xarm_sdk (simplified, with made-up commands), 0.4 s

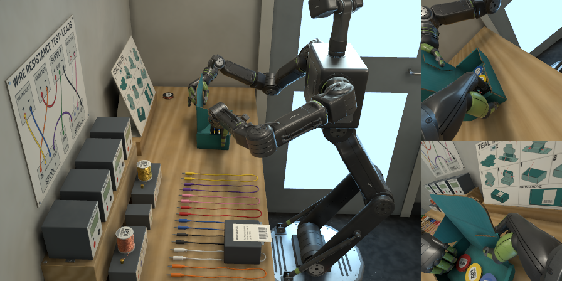R 545 -166 136, -15 77 -62, 98 18 -1, 4, tips 15 24 124, 20 44 123, 6 42 123, -13 47 122, -27 87 109. L 437 -2 36, 1 0 -100, 7 100 0, 4, tips 15 -35 124, 18 -53 125, 5 -54 124, -12 -54 121, -28 -54 109. Base. Camera 449 1631 1051, 2 -85 -53, -100 -3 0
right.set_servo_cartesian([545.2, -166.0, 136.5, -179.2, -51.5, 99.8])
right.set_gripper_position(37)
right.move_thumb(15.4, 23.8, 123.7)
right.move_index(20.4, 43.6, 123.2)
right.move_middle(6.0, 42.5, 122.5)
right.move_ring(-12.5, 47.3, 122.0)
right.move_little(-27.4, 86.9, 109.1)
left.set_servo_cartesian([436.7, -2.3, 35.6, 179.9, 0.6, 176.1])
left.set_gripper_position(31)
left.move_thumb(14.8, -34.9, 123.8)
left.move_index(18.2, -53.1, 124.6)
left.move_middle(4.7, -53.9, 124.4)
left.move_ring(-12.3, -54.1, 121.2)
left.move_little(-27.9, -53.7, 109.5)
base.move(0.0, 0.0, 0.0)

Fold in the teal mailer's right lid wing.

right.set_servo_cartesian([540.8, -166.1, 136.3, -179.1, -51.5, 99.9])
right.set_gripper_position(27)
right.move_thumb(15.4, 22.3, 123.7)
right.move_index(20.1, 45.2, 123.5)
right.move_middle(6.3, 43.9, 122.0)
right.move_ring(-12.5, 48.3, 122.0)
right.move_little(-27.4, 87.5, 109.2)
left.set_servo_cartesian([437.4, -0.1, 25.8, 179.9, -0.2, 176.9])
left.set_gripper_position(0)
left.move_thumb(18.6, -63.9, 111.1)
left.move_index(19.8, -38.1, 118.1)
left.move_middle(4.8, -47.4, 121.4)
left.move_ring(-11.7, -51.1, 120.1)
left.move_little(-26.4, -51.0, 108.9)
base.move(-0.1, 0.1, 0.0)
